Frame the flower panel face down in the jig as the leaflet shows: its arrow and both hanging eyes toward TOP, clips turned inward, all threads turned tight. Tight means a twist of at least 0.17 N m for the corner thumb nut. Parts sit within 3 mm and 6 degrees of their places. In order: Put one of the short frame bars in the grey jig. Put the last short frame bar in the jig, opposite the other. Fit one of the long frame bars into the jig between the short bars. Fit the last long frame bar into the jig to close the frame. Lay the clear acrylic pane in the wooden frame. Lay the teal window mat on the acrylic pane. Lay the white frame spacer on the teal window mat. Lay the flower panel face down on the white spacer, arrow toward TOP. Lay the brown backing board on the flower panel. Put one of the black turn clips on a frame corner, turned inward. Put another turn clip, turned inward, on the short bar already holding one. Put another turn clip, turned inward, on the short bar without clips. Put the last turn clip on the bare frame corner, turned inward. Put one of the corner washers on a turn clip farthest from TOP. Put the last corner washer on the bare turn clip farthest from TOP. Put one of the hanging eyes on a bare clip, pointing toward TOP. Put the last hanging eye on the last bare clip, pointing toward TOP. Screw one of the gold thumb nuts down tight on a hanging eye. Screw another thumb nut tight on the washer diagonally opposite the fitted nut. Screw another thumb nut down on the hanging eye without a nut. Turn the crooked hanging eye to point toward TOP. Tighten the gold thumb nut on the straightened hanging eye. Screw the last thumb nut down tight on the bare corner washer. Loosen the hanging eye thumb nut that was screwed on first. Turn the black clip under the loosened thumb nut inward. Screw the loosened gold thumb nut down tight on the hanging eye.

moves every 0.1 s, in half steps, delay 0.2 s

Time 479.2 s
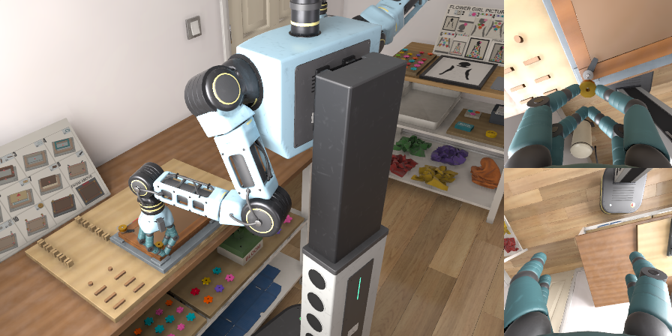C533 R551619601500600500424500434112t519434631i519566631m481566631r481434631e619557567 L435700465500600500584500555017t518516631i519483631m481495630r481505630e505648437

L497502501i499526488
L497506503i499526488
L496506507i499526488
L496506507i499525488
L493506508499500502500i499525488
L494508506i499525488
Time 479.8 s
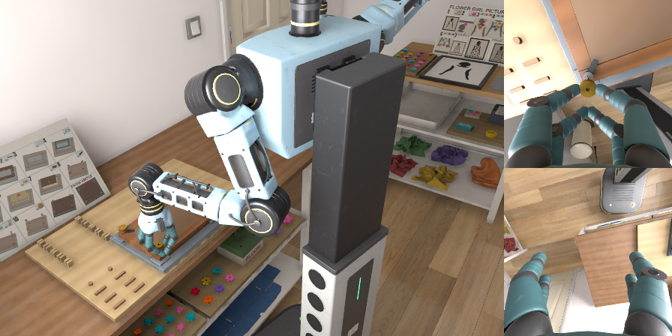C533 R551619601500600500425500434112t519434631i519566631m481566631r481434631e619557567 L434701466500600500584500555017t519516631i519483631m481495630r481505630e505648437

L497508503i499525488
L500510500i499525488
L501510498i499525488
L501512498i499525488
L499512497i499525488
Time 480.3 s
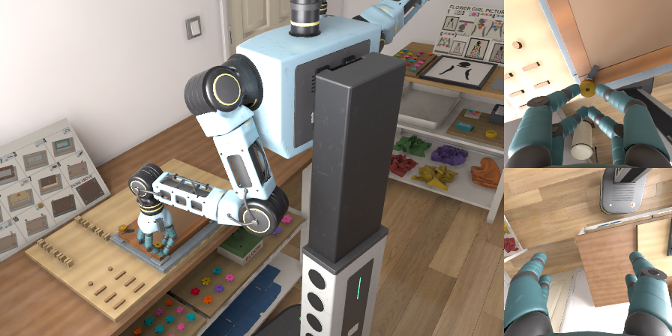C533 R551619601500600500425500434112t519434631i519566631m481566631r481434631e619557567 L433703467500600500584500555017t519516631i519483631m481495630r481505630e504649438

L499512497i499525488
L499510497i499525488
hold
hold
L499500497
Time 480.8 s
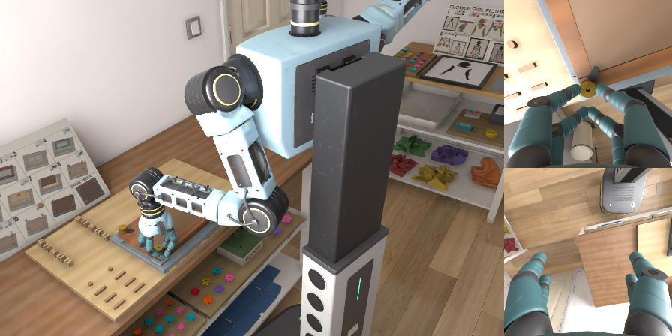C533 R551619601500600500425500434112t519434631i519566631m481566631r481434631e619557567 L433705467500600500584500555017t519516631i519483631m481495630r481505630e504649438

hold
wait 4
L492500497500548500500
L485500495500596500500
L478502495500632500500
L477502499501640498500
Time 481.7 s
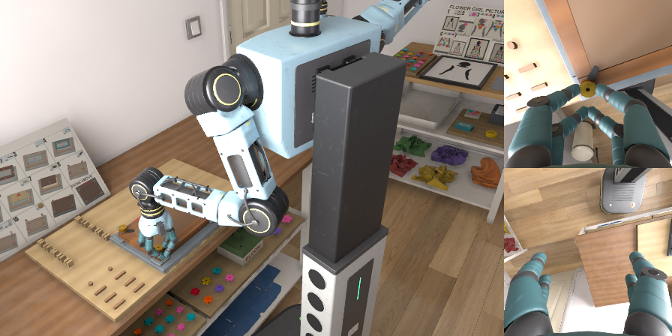C533 R551619601500600500425500434112t519434631i519566631m481566631r481434631e619557567 L433705467499600500587501550017t519516631i519483631m481495630r481505630e503649437

L478502503501640498500
L479500508501640498500
L481502513501640498500
L484500516501642498500
L489500520500642500500
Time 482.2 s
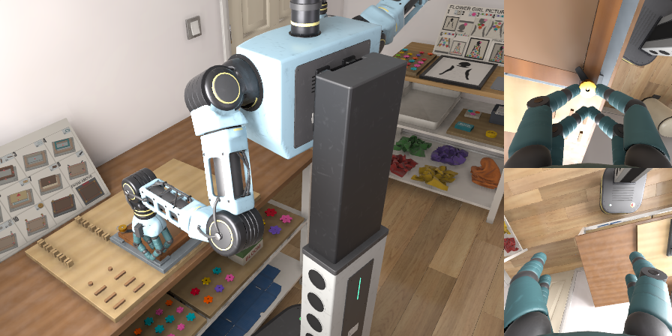C533 R551619601500600500425500434112t519434631i519566631m481566631r481434631e619557567 L428705467500600500587500451017t519516631i519483631m481495630r481505630e487646418

L493502521502642501500
L499502523503640499500
L503500522501640498500
L508500520500640500500e422458487
L513500519500640500500e429456493
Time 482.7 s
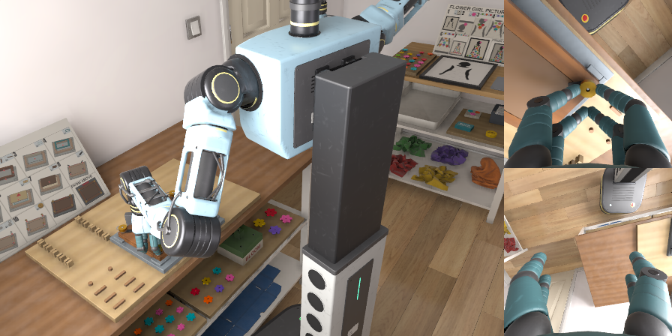C533 R551619601500600500425500434112t519434631i519566631m481566631r481434631e619557567 L426705471500600500498500400017t519516631i519483631m481495630r481505630e466637408

L518502516501640498500e434456497
L520500511501642498500e435454499
L523500506501642498500
L525500502503642499500
L524502497501640498500
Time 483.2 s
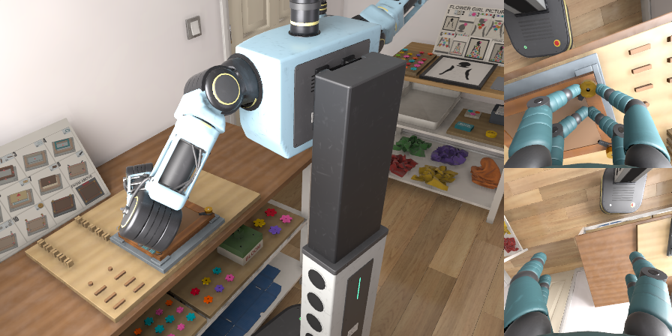C533 R551619601500600500425500434112t519434631i519566631m481566631r481434631e619557567 L428706476500600499412500453017t519516631i519483630m481495630r481505630e450627406

L523502493501640498500e456456504
L521500488500640500500e463458503
L518500483502642501500e468456502
L513502479501642498500
L509502478501634498500
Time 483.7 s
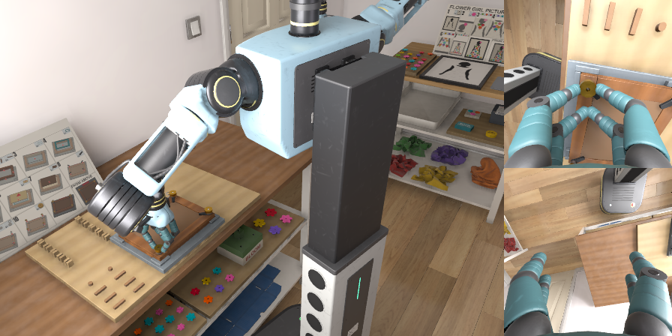C533 R551619601500600500425500434112t519434631i519566631m481566631r481434631e619557567 L434706475500600499423500564017t519516631i519483630m481495630r481505630e437616407

L506502483501592498500
L503500491500546500500
L501500496500514500500
hold
hold
